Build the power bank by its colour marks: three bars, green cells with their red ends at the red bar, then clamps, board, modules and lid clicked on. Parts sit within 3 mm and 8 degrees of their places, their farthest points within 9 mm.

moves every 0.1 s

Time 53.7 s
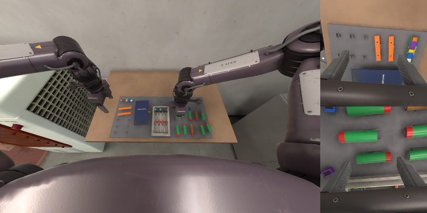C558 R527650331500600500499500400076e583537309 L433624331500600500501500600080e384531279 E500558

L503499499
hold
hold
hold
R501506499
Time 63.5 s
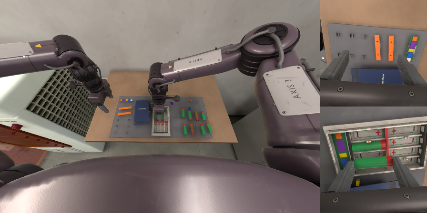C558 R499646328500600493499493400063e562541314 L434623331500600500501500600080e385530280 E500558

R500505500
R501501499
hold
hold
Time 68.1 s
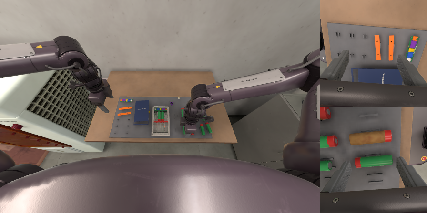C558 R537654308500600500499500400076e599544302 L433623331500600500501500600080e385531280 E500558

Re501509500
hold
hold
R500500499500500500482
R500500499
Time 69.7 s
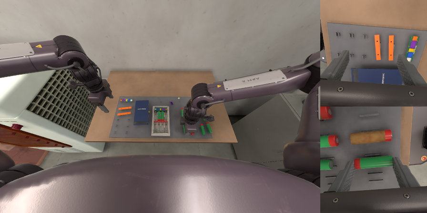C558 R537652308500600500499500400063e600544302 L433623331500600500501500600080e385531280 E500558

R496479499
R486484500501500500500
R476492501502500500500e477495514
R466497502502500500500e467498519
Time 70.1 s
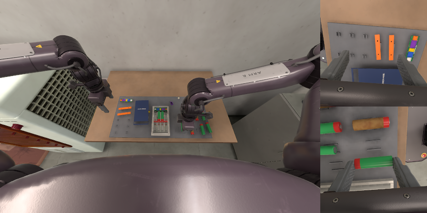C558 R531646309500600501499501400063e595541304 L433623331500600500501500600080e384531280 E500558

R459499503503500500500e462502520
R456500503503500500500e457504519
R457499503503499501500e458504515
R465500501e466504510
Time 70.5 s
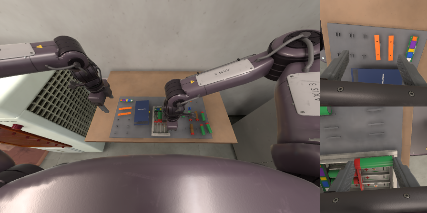C558 R512646311500600505499505400063e577542312 L433624331500600500501500600080e385531280 E500558

R475502500502500501500
R487505500
R495507500
hold
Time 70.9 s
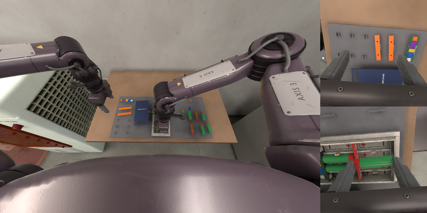C558 R504648311500600507499507400063e570545314 L434624331500600500501500600080e385531280 E500558

hold
hold
R501500499
hold
R501504499500500499500
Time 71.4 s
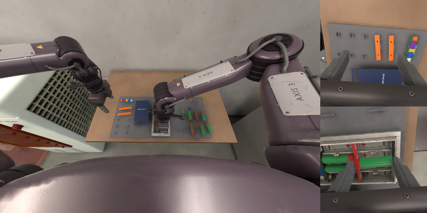C558 R504649311499600507499507400063e569545314 L433624331500600500501500600080e385531280 E500558

R501507499
R501505498
R501502498499500500500
R501502498496500500500
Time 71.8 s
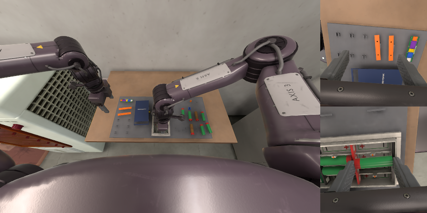C558 R504651311500600506499506400063e568547314 L433624331500600500501500600080e385531280 E500558

R501504499494500501500
R501504499493500501500
R501503499493500500510
R501501499496500500506
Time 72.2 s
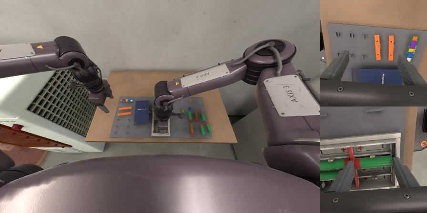C558 R504653311500600496499496400063e569549314 L433624331500600500501500600080e385531280 E500558

R501500499
hold
hold
hold
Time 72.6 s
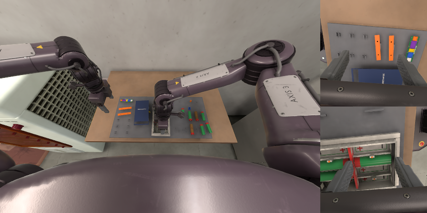C558 R504653311500600495499495400069e569549314 L433624331500600500501500600080e385531280 E500558

hold
hold
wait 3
R502500500
hold
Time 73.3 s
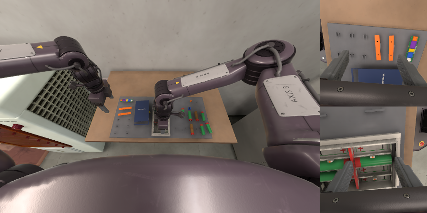C558 R504653311500600495499495400069e570549314 L433624331500600500501500600080e385531280 E500558

hold
R501500499
hold
R501499499
R501497499
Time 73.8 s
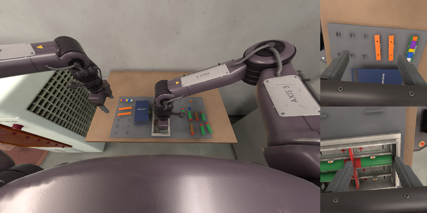C558 R505653311500600495499495400069e570549314 L433624331500600500501500600080e385531280 E500558

R501493499500500500507
R501488499
R506488502
R513492508
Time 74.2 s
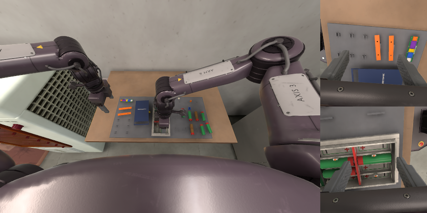C558 R506649312500600495499495400076e571546314 L434624331500600500501500600080e385531280 E500558

R521495515501501500500
R529498520501502500500e523491493
R535499524502502500500
R538499527
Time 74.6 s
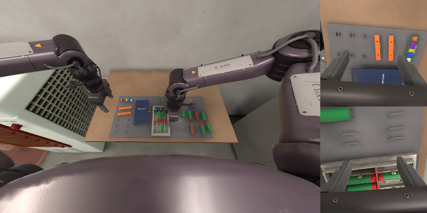C558 R519646322500600497497497400076e581542311 L433622331500600500501500600080e385530280 E500558

R538499527502501500500
R536500525502502500500
R533501522502502500500
R526501519
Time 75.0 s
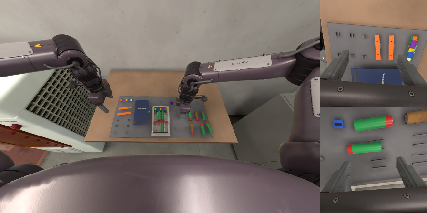C558 R534647333500600499494499400076e592541306 L433623331500600500501500600080e385530279 E500558

R518504512e504499498
R509507506
R503506502
R501503499
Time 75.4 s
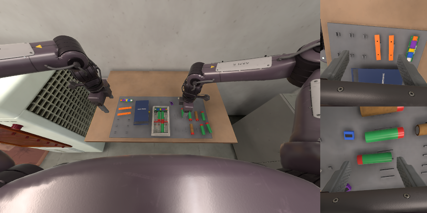C558 R538650336500600499495499400076e593542305 L433623331500600500501500600080e385531280 E500558

R500500498501500500500
hold
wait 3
R500499499
hold
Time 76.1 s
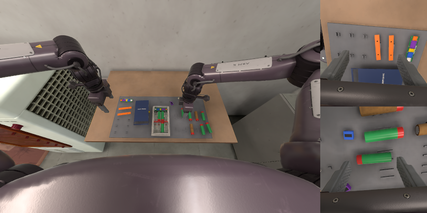C558 R537650336500600500494500400076e594542305 L433623331500600500501500600080e385531280 E500558

R500499499
hold
hold
R501506499
R501511499
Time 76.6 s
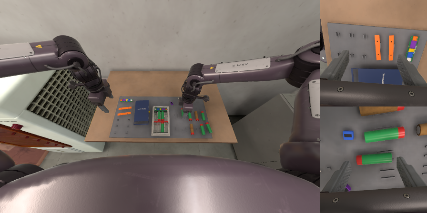C558 R537652336500600500494500400076e593543305 L433623331500600500501500600080e385531280 E500558

R500511498
R500507499500499500500
R501503499
hold
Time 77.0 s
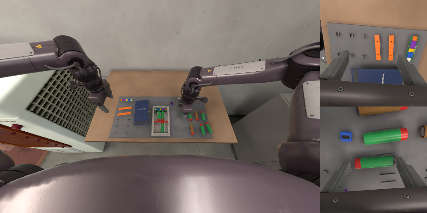C558 R537655336500600500495500400076e592545306 L433623331500600500501500600080e385531280 E500558

hold
R501500499500500500482
hold
hold
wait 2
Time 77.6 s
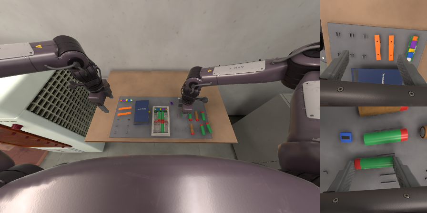C558 R537655336500600500495500400064e592545306 L433623331500600500501500600080e385531280 E500558

hold
hold
hold
R500493499
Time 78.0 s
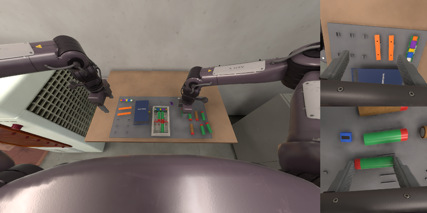C558 R537655336500600500495500400064e592545306 L433623331500600500501500600080e385531280 E500558

R500486498
R499480498
R496478496
R488484490501500500500
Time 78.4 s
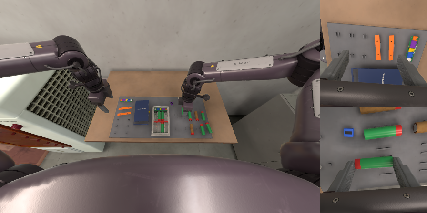C558 R536647335500600500495500400064e594541305 L433623331500600500501500600080e385531280 E500558

R478492485e487496506
R470498480502499499500e478499511
R463499476e473502513
R460500473502499500500e470504513
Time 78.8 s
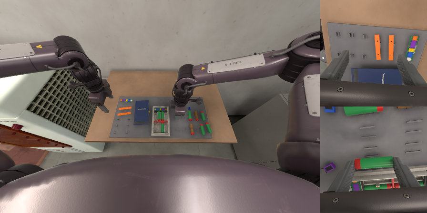C558 R523646327501600502496502400064e586541309 L433623331500600500501500600080e385531280 E500558

R460500473502499501500e469503511
R461499473502498501500e467504510
R463499474502498500500
R469500478
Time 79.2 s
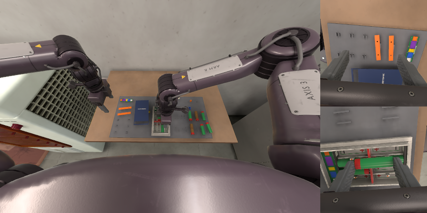C558 R506645316501600506499506400064e571542313 L433623331500600500501500600080e385531280 E500558

R477502484501500501500
R487505490501500501500
R496507495
R500505498
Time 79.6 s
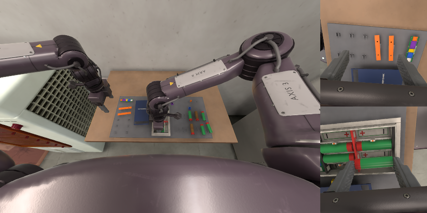C558 R499647311500600507499507400064e564545315 L434623331500600500501500600080e385530280 E500558

R501501499
hold
hold
R501503499
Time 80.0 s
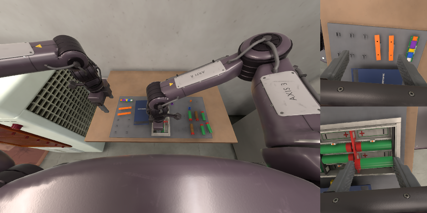C558 R499648311500600507499507400064e564545315 L434623331500600500501500600080e385531280 E500558

R501507499
R501506498
R501502498499499500500
R501502498496499500500
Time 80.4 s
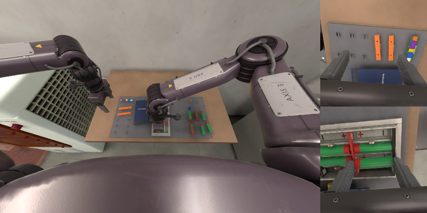C558 R499650311500600505500505400064e563547315 L434623331500600500501500600080e385531280 E500558

R501503499494500500500
R501503499493500500500
R501503499493500500510
R501502499496500500505
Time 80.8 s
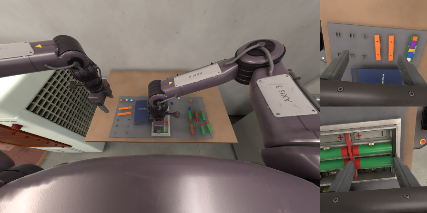C558 R499652311500600495499495400064e564549315 L434623331500600500501500600080e385530280 E500558

hold
hold
hold
hold
hold
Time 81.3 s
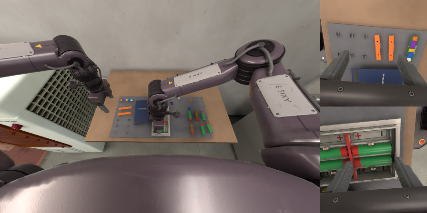C558 R499652311500600495499495400069e564549315 L434623331500600500501500600080e385531280 E500558

hold
hold
hold
R502500499
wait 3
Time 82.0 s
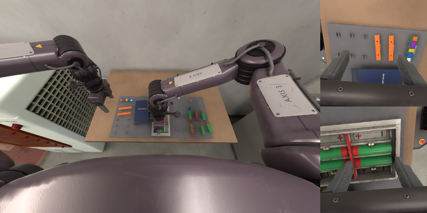C558 R499652311500600495499495400069e565549315 L434623331500600500501500600080e385531280 E500558

R502498499
R502495499500500500507
R501490500
R503488500
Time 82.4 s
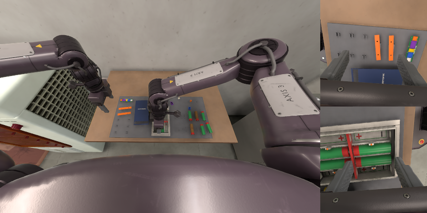C558 R499650311500600495499495400069e565548315 L434623331500600500501500600080e385531280 E500558

R510490502e508490498
R519493506
R530496511501500500500
R538499514
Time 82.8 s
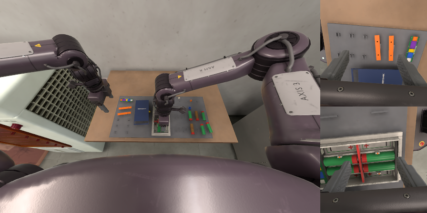C558 R507647314500600495499495400076e573544313 L434623331500600500501500600080e385530280 E500558

R543500516502500500500
R545500516502500500500
R544499516e534494486
R543499516501500500500e531494485
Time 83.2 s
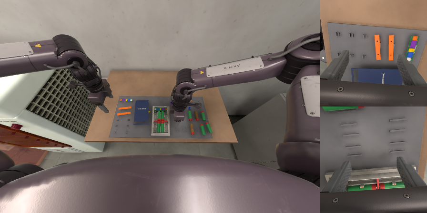C558 R526647322500600497499497400076e589542307 L433623331500600500501500600080e385531280 E500558

R542500516502500500500e529496484
R541500515e525496484
R534500512501500500500
R526502509
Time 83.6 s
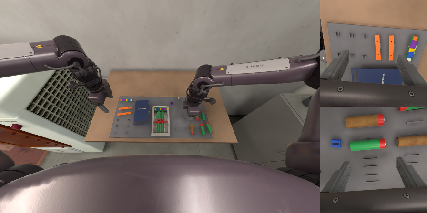C558 R543647329500600499499499400076e600540300 L433623331500600500501500600080e385531280 E500558

R516506505501500499500
R507508502
R501505500
hold
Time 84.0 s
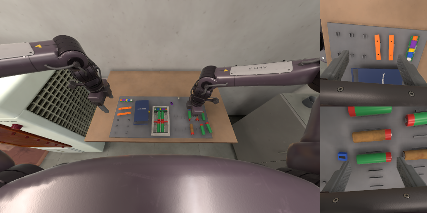C558 R547650331500600500500500400076e602542299 L433623331500600500501500600080e385531280 E500558

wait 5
R500499499
hold
hold
R500505498
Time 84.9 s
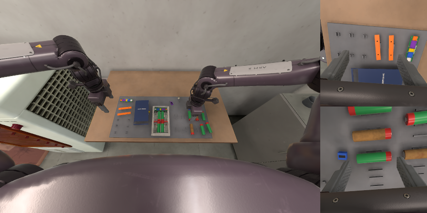C558 R547650331501600500499500400076e602542299 L433623331500600500501500600080e385531280 E500558

R500510498
R500511498e502513501
R500508499e503514500
Re500507501
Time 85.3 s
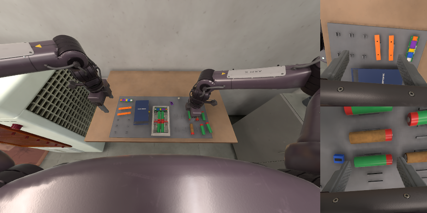C558 R547654330500600500499500400076e602546300 L433623331500600500501500600080e385530280 E500558

hold
hold
R500500498500500500482
hold
hold
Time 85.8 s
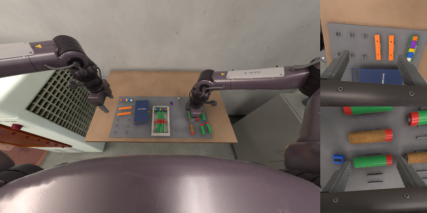C558 R547655330500600500499500400076e602546300 L433623331500600500501500600080e385531280 E500558

hold
hold
hold
hold
hold
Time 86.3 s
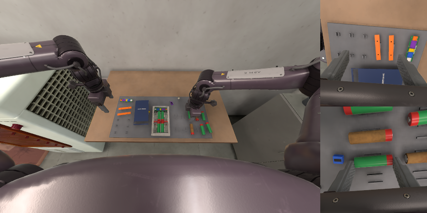C558 R547655330500600500499500400063e602546300 L433623331500600500501500600080e385531280 E500558

R501493499
R500485499
R498479499
R494478499
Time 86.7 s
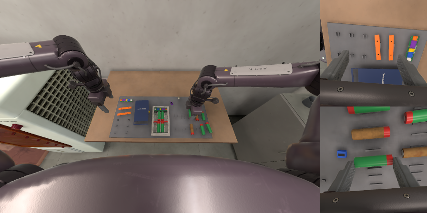C558 R546648330500600500499500400063e603544299 L433623331500600500501500600080e385531280 E500558

R483485499
R471493498498500500500
R460498498e469501521
R453499497498500500500e460502523
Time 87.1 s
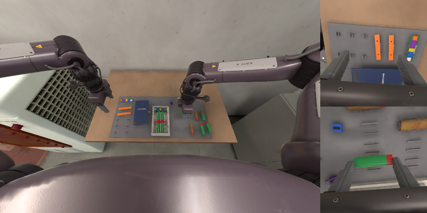C558 R532645330500600498499498400063e595543304 L433623331500600500501500600080e385531280 E500558

R450499497497500500500e459502521
R452499497497500501500e460504517
R461500497498500501500
R472501497
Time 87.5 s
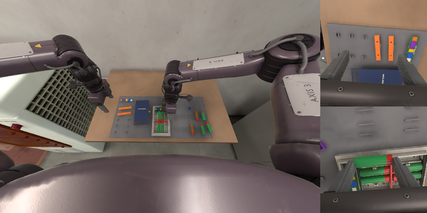C558 R513645329500600494499494400063e578544312 L433623331500600500501500600080e385530279 E500558

R484504498
R494508499
hold
R501501499500500500500
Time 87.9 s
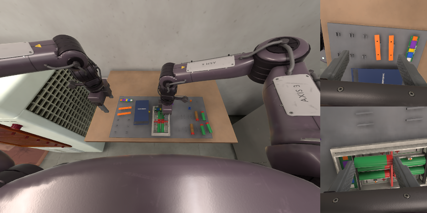C558 R509647329500600494499494400063e574546313 L433623331500600500501500600080e385530280 E500558

hold
hold
R501503499
R501507499499500500500
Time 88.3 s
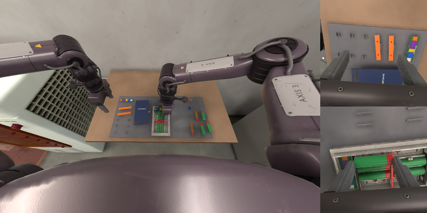C558 R509649329500600493499493400063e573547313 L433623331500600500501500600080e385530280 E500558

R501506499500500500500
R501503500
R501502500504500500500
R501503499507500500500
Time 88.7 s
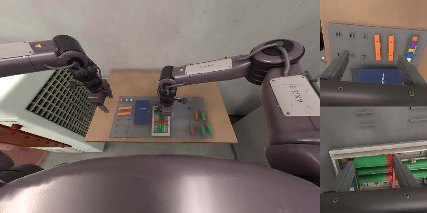C558 R509651329500600497499497400063e573548313 L433623331500600500501500600080e385530279 E500558

R501504499
R501504499
R501503499
R501503499501500500510
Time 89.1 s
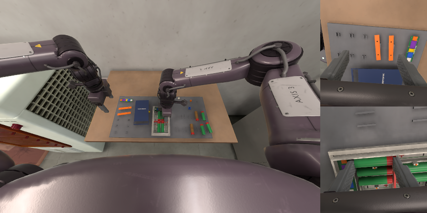C558 R509653329500600499499499400063e573549314 L433623331500600500501500600080e385530280 E500558

R501502499501500500506
hold
hold
hold
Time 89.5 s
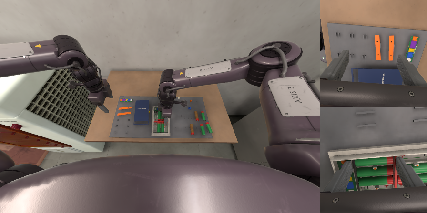C558 R509653329500600500499500400069e573549314 L433623331500600500501500600080e385530280 E500558

hold
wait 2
R501496499
R501492499500500500507
R502487499
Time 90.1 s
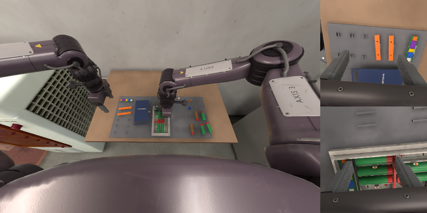C558 R509651329500600500499500400069e573548313 L433623331500600500501500600080e385530280 E500558

R504485497
R512489494e510491497
R523494491
R534498487500499500500
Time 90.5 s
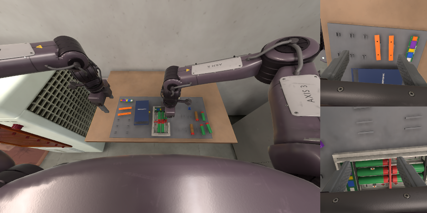C558 R515648327500600500499500400076e579546312 L434624331501600500501500600080e385531280 E500558

R543500483
R546499481
R546499481500499500500e541495477
R547500481e540495473
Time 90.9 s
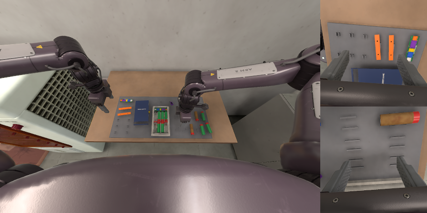C558 R534647320500600500501500400076e597544303 L433623331500600500501500600080e385531280 E500558

R547500481500499500500e540498469
R546499481
R544500482500499500500
R538501484
